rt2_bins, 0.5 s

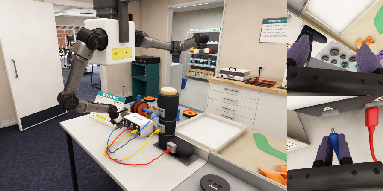R 34 15 860, 12 43 -90, 96 -27 0, 16. L 509 371 1335, 8 -5 -100, 97 24 7, 94. Base. Camera 890 -985 1517, -52 80 -30, 84 54 0

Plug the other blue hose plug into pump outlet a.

0 134 146 129 128 128 128 255 128 128 128 128 128 128 0 128 128 128
